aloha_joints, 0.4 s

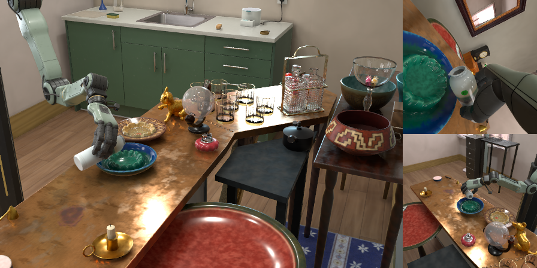R joints 70 25 91 -28 -64 -4, 222 -691 89, -39 -36 -85, 29 -92 26, 49, tips 20 23 149, 28 89 150, 6 92 149, -15 86 146. Torso joints 683. Camera 4 -2088 806, 35 83 -43, 92 -38 1
[1.226, 0.435, 1.593, -0.481, -1.117, -0.073, 0.43, 0.020, 0.023, 0.149, 0.028, 0.089, 0.150, 0.006, 0.092, 0.149, -0.015, 0.086, 0.146, 0.683]

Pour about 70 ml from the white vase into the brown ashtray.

[1.167, 0.412, 1.554, -0.672, -1.059, -0.054, 0.30, 0.021, 0.060, 0.138, 0.027, 0.066, 0.145, 0.005, 0.083, 0.147, -0.015, 0.079, 0.144, 0.683]
